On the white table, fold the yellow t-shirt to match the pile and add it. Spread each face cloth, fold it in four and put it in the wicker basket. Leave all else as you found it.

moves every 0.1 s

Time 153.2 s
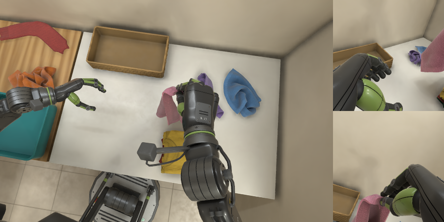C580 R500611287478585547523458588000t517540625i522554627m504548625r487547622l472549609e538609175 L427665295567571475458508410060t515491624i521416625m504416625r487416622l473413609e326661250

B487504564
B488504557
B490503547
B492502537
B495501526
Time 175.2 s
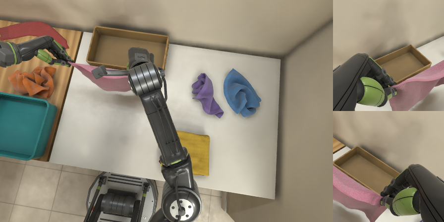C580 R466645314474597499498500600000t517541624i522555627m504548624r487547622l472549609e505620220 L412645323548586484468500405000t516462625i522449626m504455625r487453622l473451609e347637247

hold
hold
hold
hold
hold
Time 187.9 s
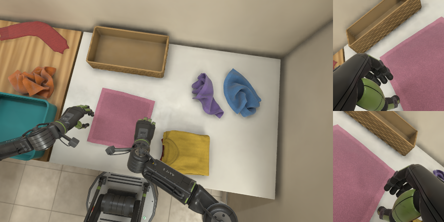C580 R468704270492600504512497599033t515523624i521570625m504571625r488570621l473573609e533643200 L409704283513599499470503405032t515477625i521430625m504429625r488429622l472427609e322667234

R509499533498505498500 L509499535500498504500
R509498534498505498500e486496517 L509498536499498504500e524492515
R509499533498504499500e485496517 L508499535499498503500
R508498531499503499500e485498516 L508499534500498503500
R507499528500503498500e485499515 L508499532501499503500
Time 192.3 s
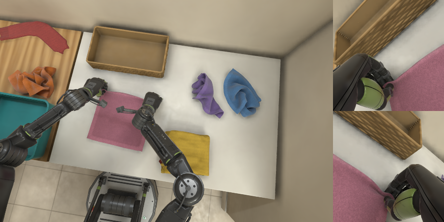C580 R474722303499600501524499597000t513546620i517561624m503559623r488559621l472561609e514652218 L417721320500600500476500403000t516453618i519439623m504441622r488437622l472434609e353670244

R500503495t508532479i503475490m501489496r500497500l500497500 L499501496t505474484i500522492m501508498r500504500l500505500
R499503495i500474489m501489496 L499502496t505473483i500524491m501509498r500504500l500504500
Rt506532479i500473489m501488496r500497500l500497500 L498503497t506472482i502524490m500510497r500504500l500504500
R499504496t506533478i499473488m501488495 L498503497t506471481i501525489l500503500
R498504495i498472488m501488495r500497500l500498500 L498503496t505470481i497526489m500511496r500503500l500503500
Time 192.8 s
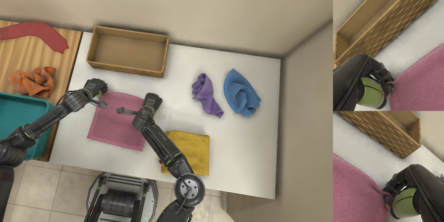C580 R475722302500600501525499597000t516547620i521561625m504557624r488556621l472558609e514652218 L417721319501600500475500403000t516452618i520440624m504443623r488443622l472441609e352670244

R498504495t506534477l500498500 L497504496i500526489
R498504495m500488494 Lt505470480i498527488m501511495r500502500l500502500
R499504495i498471487m500487494r500499500l500498500 L499504495t505469479i497528487m501512494r500503500l500503500
R499504495t505535476r500499500 Li498529487
Ri498470486 L498504497
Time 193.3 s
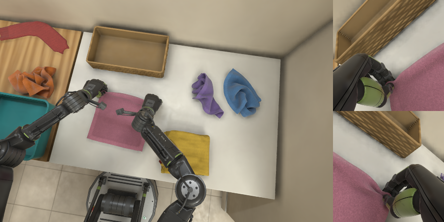C580 R474722301499600501525499597000t516547620i521561626m505556624r488553621l472554609e515652217 L417721318501600501476501403000t517451619i522440625m504443624r488447622l472445609e351670244

Rm500487494r500499500l500499500
Rt506535476r500499500 L499504497t505468478m500513494r500501500
Li497529486
Rt506536475i498469485r500499500l501499500 L499503497m501513494l500501500
Li497530486r500501500
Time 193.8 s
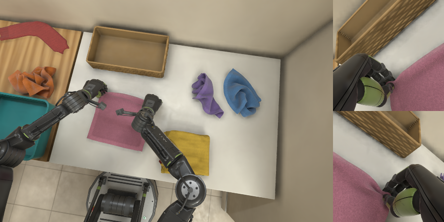C580 R474722301499600501525499597000t517548621i521561626m503554625r488552621l472554609e515652217 L417721318501600501476501403000t517451619i522440626m502445624r488448622l472446609e351670244

Lt505467478l500501500
hold
Lt505467477i497531485m502512494r500501500l500501500
Lm502513494
Lt505467476l500501500
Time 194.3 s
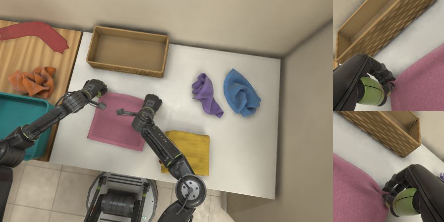C580 R474722300500600501525499597000t517548621i522561626m503554625r488551621l473553609e515652217 L416721317500600500476501403000t517451620i523440626m506445625r488450622l472447609e351670244

hold
hold
Lt505466476
hold
hold
Li496532485
hold
Lr500501500l500501500
Li496532484m499513493
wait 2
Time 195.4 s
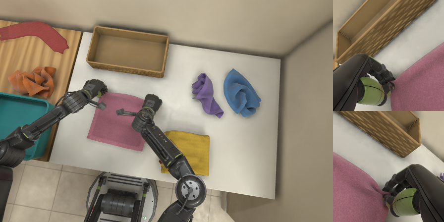C580 R474722300499600501525499597000t517548621i522561626m503554625r488551621l473553609e515652217 L417720317501600501476501403000t517451620i523440627m505446625r488451622l473449609e351670244

hold
hold
hold
hold
hold
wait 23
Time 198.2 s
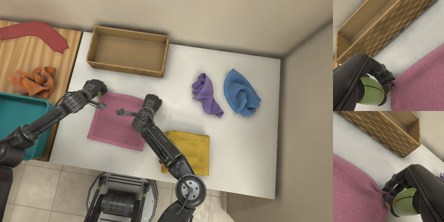C580 R474722300500600501525499597000t517548621i522561626m503554625r488551621l473553609e515652217 L417720317501600501476501403000t517451620i523440627m505446625r488451622l473449609e351670244

hold
hold
hold
hold
hold
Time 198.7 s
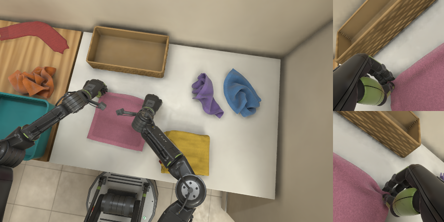C580 R474722300499600501525499597000t517548621i522561626m503554625r488551621l473553609e515652217 L417720317501600501476501403000t517451620i523440627m505446624r488451622l473449609e351670244

hold
hold
hold
hold
hold
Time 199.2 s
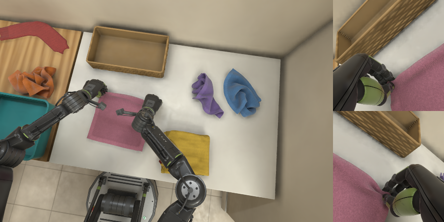C580 R474722300500600501525499597000t517548621i522561626m503554625r488551621l473553609e515652217 L417720317500600500476501403000t517451620i523441627m505446624r488451622l473449609e351670244

hold
hold
hold
hold
R499501497 L498501497
R498498496 L498498496
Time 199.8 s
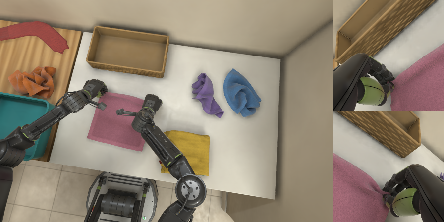C580 R474722300500600501525499597000t517548621i522561626m503554625r488551621l473553609e515652217 L417720317500600500476501403000t517450620i523441627m505446624r488451622l473449609e351670244

R498493495 L498493495500500500500
R498487494 L498487494
R498482492501499500500 L498481493501500499500
R498480490502499500500 L498479491502500499500
R497481489502500500500e506489496 L496480489502500499500
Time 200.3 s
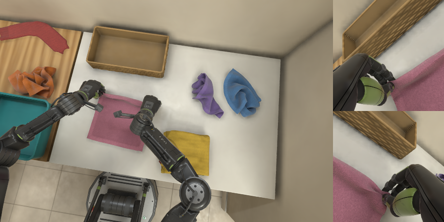C580 R473715297500600502524498597000t517548621i522561626m503554625r488551621l473553609e518649215 L416714314501600502476502403000t517450620i523441627m505446624r488451622l473449609e347668244

R497481489502500501500 L496481487501500498500
R496481488502500501500 L496481486501500498500
R496482486502500500500 L496481485502500499500
R496482485503499500500 L496483484502500499500e488494498
R496484484503499501500 L495485483502500498500e486495497
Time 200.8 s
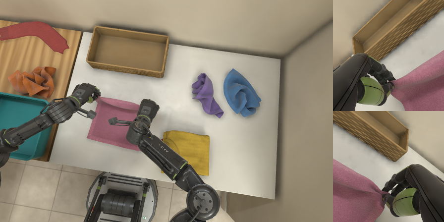C580 R472706291499600506523494597000t517548621i522561626m503554625r488551621l473553609e523644211 L414705307504600505476506403000t517450620i523440627m505446624r488451622l473449609e339666243

R496486483503500501500 L495486482502500498500e485497496
R495488481503500501500 L495488481502500498500
R494488480503499501500m502488494 L495489480502500497500
R495490479503499501500 L494491478502500497500
R495493479504499501500r500499500 L494493478503501498500
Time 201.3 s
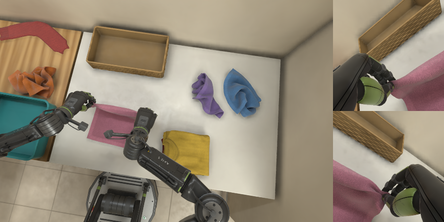C580 R470700282497599512523489597000t517548621i522561626m503554625r488551621l473553609e528642206 L412699298508599509476511403000t517450620i523440627m505446624r488451622l473449609e330666240

R494496479504499501500i497468485 L494495478503501498500
R494500478503499500500 L494499478503500497500
R494502478503499500500e505502494 L494502478502500497500
R495504478504500501500l500499500e506502493 L494504478502500498500
R495506479504500501500 L494506478503500498500
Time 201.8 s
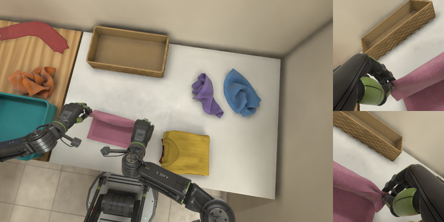C580 R467700270495598520522482596000t517548621i522561626m503554625r488550621l473553609e532644201 L408699286513598515477518404000t517450620i523440627m505446624r488451622l473449609e323668235

R495508480503499501500 L495508478503501498500e487505490
R495509481503499501500 L495508480502501498500
R495512482503499501500 L495510482502501498500
R496514484503499500500 L495514482502500498500
R497515485502499500500 L496516483502500498500
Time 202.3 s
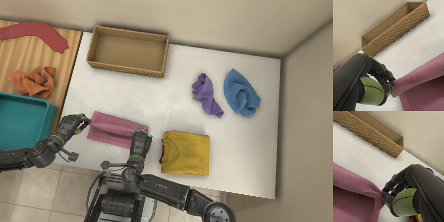C580 R464706261493597525521477595000t517548621i522561627m503554625r488550621l473552609e534649199 L406704276517597520476523406000t517450620i523440627m505446624r488451622l473449609e316672229

R497517486502499500500 L496517485
R497518487502500501500 L496517487501500498500
R497517488502500501500 L497516488502500498500
R498515490502499500500 L497515489
R498512493 L498512492
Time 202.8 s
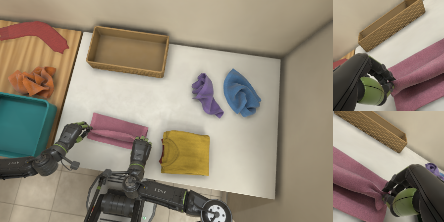C580 R463714255492596528520474594000t517548621i522561627m503554625r488550621l473552609e534656197 L405713270519596522477527406000t517450620i523440627m505446624r488451622l473449609e313678223

R498509495501500500500 L499509495
R499506496e498502502 L499507496501501500500
R500503498
hold
hold
hold
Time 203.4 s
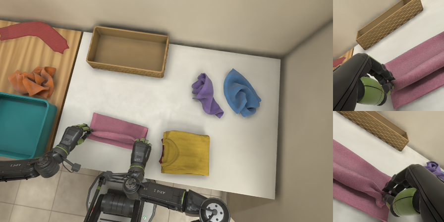C580 R462718253492595529520473594000t517548621i522561627m503554625r488550621l473552609e533658197 L404717268520595523476527407000t517450620i523440627m505446625r488451622l473449609e312679221

hold
hold
L500499500
hold
hold
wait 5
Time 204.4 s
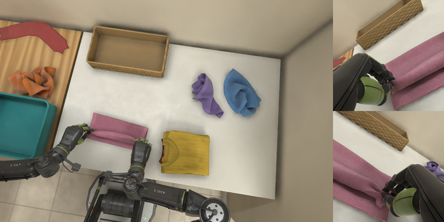C580 R462718253492595529520473594000t517548621i522561627m503554625r488550621l473552609e533658197 L404717268520595523476527407000t517450620i523440627m505446625r488451622l473449609e312679221

hold
hold
hold
hold
hold
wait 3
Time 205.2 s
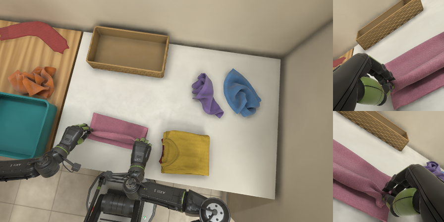C580 R462718253492595529520473594000t517548621i522561627m503554625r488550621l473552609e534658197 L404717268520595523476527407000t517450620i523440627m505446625r488451622l473449609e312679221

hold
hold
hold
hold
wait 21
R500496500 L499497500
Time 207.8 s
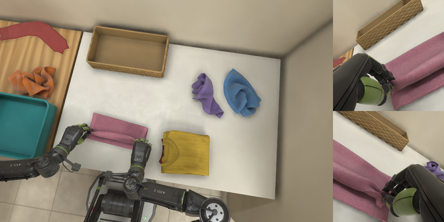C580 R462718253492595529520473594000t517548621i522561627m503554625r488550621l473552609e533658197 L404717268520595523476527407000t517450620i523440627m505446624r488451622l473449609e312679221

R500492501 L499495500
R500489502 L500492500
R501487503 L500491500
R501488504 L501491501e500494504
R502490506 L500493502e500494504
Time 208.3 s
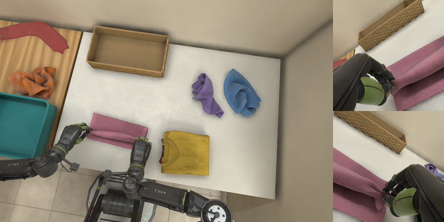C580 R463713255492595529520473594000t517548621i522561627m503554625r488550621l473552609e534655197 L404714269520595523476527407000t517450620i523440627m505446624r488451622l473449609e312678222

R502494507 L500496502
R503497508 L500498502
R503499510 L501500503
R504502510 L501502503
R503505506 L501504502
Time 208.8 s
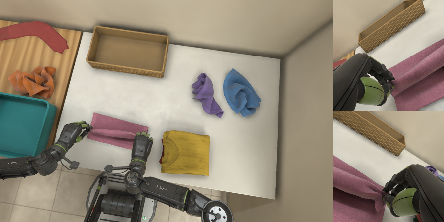C580 R465712260492595529520473594000t517548621i522561627m503554625r488550621l473552609e534654197 L404713270520595523476527407000t517450620i523440627m505446624r488451622l473449609e313677223

R501507502 L500505500
R500508499 L499506498
R500509498e499503501 L499506498
R500508497e498503501 L500504498
R499506497e499502501 L500502498
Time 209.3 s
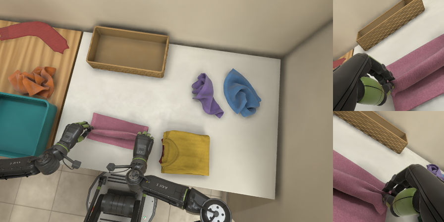C580 R465717260492595529520473594000t517548621i522561627m503554625r488550621l473552609e534656197 L404717270520595523476527407000t517450620i523440627m505446624r488451622l473449609e313678222

L500501499
hold
hold
hold
R501496501 L500496500
R501493502499500500500 L501492502499499500500
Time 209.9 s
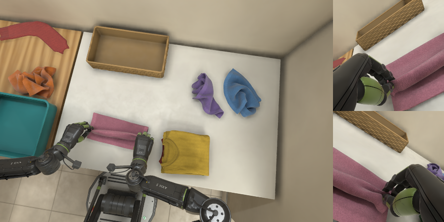C580 R465718260492595529520473594000t517548621i522561627m503554625r488550621l473552609e534656197 L404717270520595523476527407000t517450620i523440627m505446624r488451622l473449609e313679222

R501489504498501500500 L502487505498499501500
R501486506497501500500m502488493 L502484507497500502500
R502484508496501500500 L503482509497500502500
R502483510496501500500 L504481511497500502500
R503483511496501499500 L504481512497500503500
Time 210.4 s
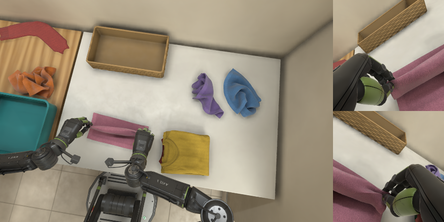C580 R466712263493597524521478595000t517548621i522561627m503554625r488550621l473552609e533651199 L405710274517597519476523405000t517450620i523440627m505446624r488451622l473449609e316674227

R503484511496501499500 L504482513496499503500
R503485513496501500500 L504483514496499502500
R503486514496500500500e496486506 L504484516497500502500e510487512
R504486517496501500500 L504485520497500502500e512486513
R505486520496501500500 L505485523497500502500
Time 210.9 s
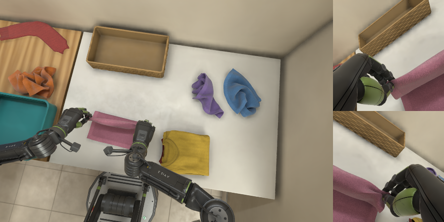C580 R468704271494599516523486596000t517548621i522561626m503554624r488550621l473552609e531644202 L408701283513599511476514404000t517450620i523440627m505446624r488451622l473449609e322668234

R505487521496501500500 L505486524497500502500
R504488521496501499500 L506486524497500502500
R504490519497501499500 L505489521497499502500
R503491516498500500500 L503491517498499502500
R502494510499500500500 L501495509499500501500
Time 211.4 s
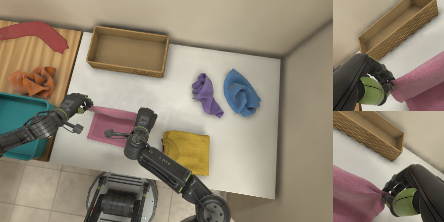C580 R470699282495599509524492597000t517548621i522561626m503553624r488550621l473552609e528641206 L411695295509599505476507403000t517450620i523440627m505446624r488451622l473449609e330663240

hold
R499501495502500500500 L498502491502500499500
R498505487504500500500e506502494 L495506483504500498500
R496509481505499500500 L494510477505500497500
R495511478506499500500 L493512475506500496500
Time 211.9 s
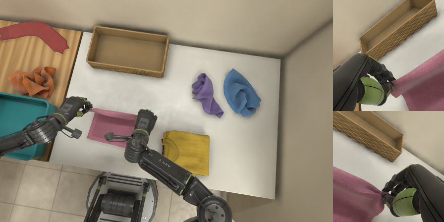C580 R469700279494599514523488597000t517548621i522561626m503554624r488550621l473552609e529642205 L409697290511599510476513404000t517450620i523440627m505446624r488451622l473449609e326665237

R495513478505499501500 L493514476505500496500
R495511481505499501500 L494512479504500497500
R496512483505498500500 L496513481503501497500
R496513483505498500500 L496514482503501498500
R496512484504499501500 L495514483503500498500
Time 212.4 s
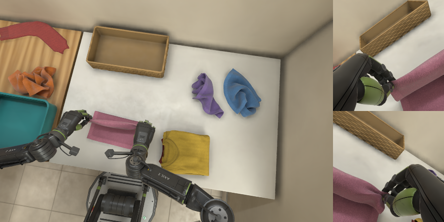C580 R467707270493597523521479595000t517548621i522561627m503554624r488550621l473552609e533648200 L407705280517597518476521405000t517450620i523440627m505446624r488451622l473449609e318672230

R496512485504499501500e502509496 L496515483503500498500
R497514487503499500500 L496516484503500498500e491508491
R497514487503499500500 L497516485
R497512489 L497514488502500499500
R498512491501500500500 L498514490
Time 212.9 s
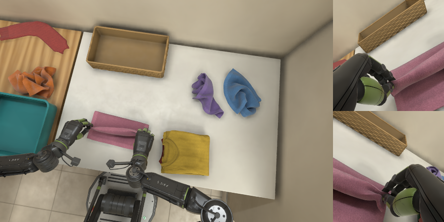C580 R465714263492595529520474594000t517548621i522561627m503554624r488550621l473552609e534654198 L405713272520595522477527406000t517450620i523440627m505446624r488451622l473449609e314677224

R498509494 L498510493
R499506496501500499500 L499507495
R499503497
hold
hold
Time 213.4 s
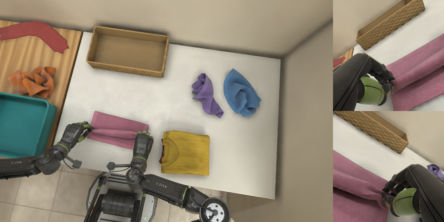C580 R465718261492595529520473594000t517548621i522561627m503554624r488550621l473552609e533656198 L405717270520595523477527406000t517450620i523440627m505446624r488451622l473449609e313679223

hold
R500499498t504531480i498471487m502490495r499502501l499502501 L499499498501500500500t504471480i496529486m500510494r500498500l500498500
R500499497t501511493i499485494m501501498r499509501l499508501 L499499497t501491494i497514493m499500498r499490501l499491501
R500500496t498485502i499503498m501512500r499518501l499514501 L499499496t499517503i498496498m499488500r500482501l499484500
R499499496t498475504i499509499m500516501r501514500l500514500 L499499496t498527505i498490499m499484501r500481500l500485500
R499499496t498473504i499510499m500515501r501510499 L499499496t498531506i499490499m500484502r501488499
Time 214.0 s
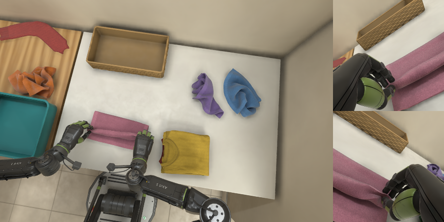C580 R465718260492595529520473594013t516537622i521564625m504564625r487565622l472565610e533657198 L404717269520595523477528407012t516463622i521436625m504436624r487434623l472434610e313679222

R499499496t499484502m500507501r500506499l501508499 L499499497t499517502i500492500m500492501l501493499
R499499496t500496500i500502500 L499499497t500504500i500498500m500498500
R499499496t500501500m500499500r500502500 L499499497m500501500l500497500
R500499496t500502500 L499499496t500498500i500501500
R500499495 L499499496
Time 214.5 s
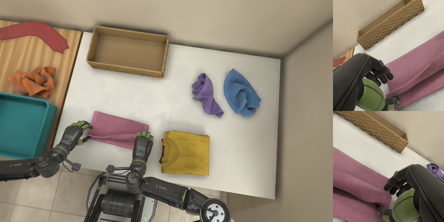C580 R464718258492595529520472594033t515523624i521571625m504571625r488571621l473573609e534657197 L404717268520595523477528407033t515478624i521429625m504429626r488429622l473427609e312679221

R499499492498500501500 L499499494498501500500
R497499489495500501500 L498499491495501501500
R496498487494500501500 L498498490494500502500
R497499487494500501500e502494500 L498498490494500502500
R498499487495500502500e501494499 L498499490494500501500
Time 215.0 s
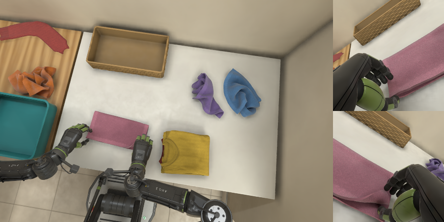C580 R463718253491597522520480596033t515523624i521571625m504571625r488571621l473573609e534656196 L403717264518597515476520405033t515477624i521429625m504429626r488429622l473427609e312678222

R497499487495500502500 L497499490495500501500
R497499487494500501500 L498499490495500502500
R497497488494500501500 L498497491494500502500
R499489493495499501500 L498489494495501501500
R500480497495497501500 L498481497496503501500
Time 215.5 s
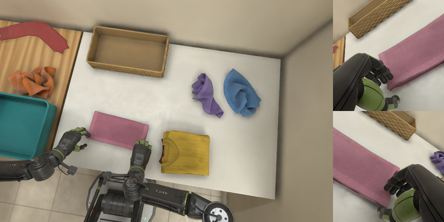C580 R462716247488599512520491598033t515523624i521571625m504571625r488571621l473573609e535653196 L402715259516599506475509404033t515477624i521429625m504429626r488429622l473427609e311676223

R501475498495496501500 L498478499496504501500
R500477498496497501500 L498479500495503501500
R500485499498498501500 L499486500497502501500
hold
L500499499
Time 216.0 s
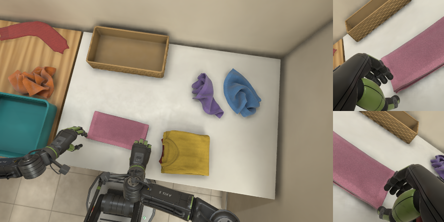C580 R462708246487599506515496599033t515523624i521571625m504571625r488571621l473573609e537647193 L401707258514599499471503404033t515477624i521429625m504429626r488429622l473427609e311671225

hold
Lt500502500i500498500m500498500r500498500l500498500
R501497500 L500498500500501500500
R503495500500499499500 L500498501500503500500
R505492500500498499500 L500497502500505500500
R506490500500497499500 L500496503501507501500
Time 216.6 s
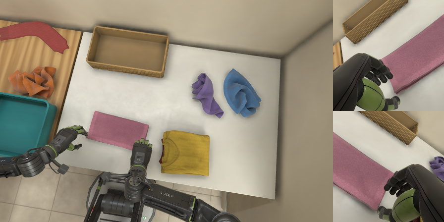C580 R464705246487599505514496599033t515523624i521571625m504571625r488571621l473573609e538646192 L401707259514599498465503406036t515479624i521428625m504427626r488427622l473425609e310670225

R507488500500497499500e506490491 L501496504501509501500
R509486501500497499500e506488489 L501496504501510501500e498496500
R511484501500496499500 L501496505500512501500e496490501
R513484501499495499500 L501496506500514501500
R514484502500495499500 L501496507501514501500
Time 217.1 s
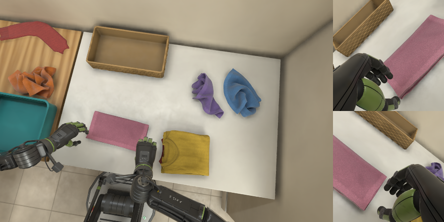C580 R469699247489599504507497600033t515523624i521571625m504571625r488571621l473573609e541641185 L402705262511599497448503415036t515479624i521428625m504427626r488427622l473425609e309666225

R515485502500495499500 L501497506501514501500
R515486501500495500500 L502497506501515500500
R515487501500496500500 L502498506501515500500
R516489502500496500500 L501499505501514501500
R517489502500496499500 L501499505502514501500
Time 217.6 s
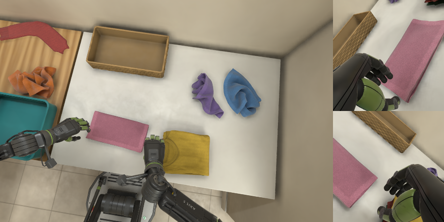C580 R478692249490599503497497600033t515523624i521571625m504571625r488571621l473573609e545639176 L403704266508600496425503434036t515479624i521428625m504427626r488427622l473425609e309663226

R517489502500495499500 L501499506502515501500
R517489502500496500500 L501499506501515501500
R517489502500496500500 L501499505501514500500
R518489502500496500500 L502499505501514500500
R518489503499496500500 L502500505502515500500
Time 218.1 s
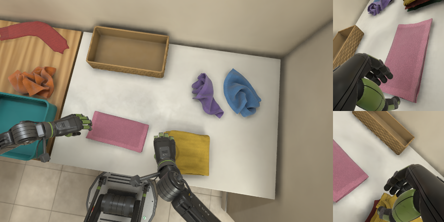C580 R487687250490599502490497599033t515523624i521571625m504571625r488571621l473573609e547639168 L403704269506600496411504454036t515479624i521428625m504427626r488427622l473425609e311663228

R519490503499496500500 L502502505502515501500
R519491502500496499500 L501503505501514501500
R519491502500496499500 L502503505501514500500
R520491503500496500500 L502504505502515500500
R520492503499496500500 L502506504502515500500
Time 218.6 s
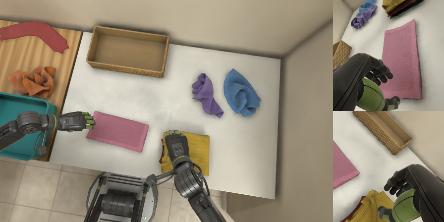C580 R499682253490600501482498598033t515523624i521571625m504571625r488571621l473573609e548639163 L405707272504600497402504483036t515479624i521428625m504427626r488427622l473425609e315664231

R520493503499496500500 L502507504501515500500
R520493503500497499500 L502507504501514500500
R521494503500497499500 L502507504502514500500
R521495503499497500500 L502507504502514500500
R519496503499497500500 L502507504501513500500
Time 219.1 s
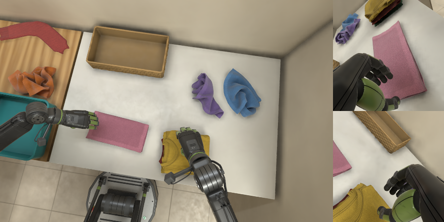C580 R511679255491600498476499597033t515523624i521571625m504571625r488571621l473573609e548639161 L406711275504600498401504510036t515479624i521428625m504427626r488427622l473425609e322667235

R516497502500497500500 L502507503501511500500e511501506
R514497502 L501506502501509500500
R512497501500499499500 L500504502501508500500
R508497501499499499500 L500503501500506500500
R505498501 L500502500500504500500
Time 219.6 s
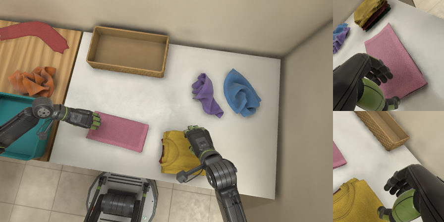C580 R517679256491600497473500596033t515523624i521571625m504571625r488571621l473573609e548640161 L407714276503600499403503524036t515479624i521428625m504427626r488427622l473425609e327668237

R503499500500499500500 L499501500
R500499499
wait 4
R498498499
hold
hold
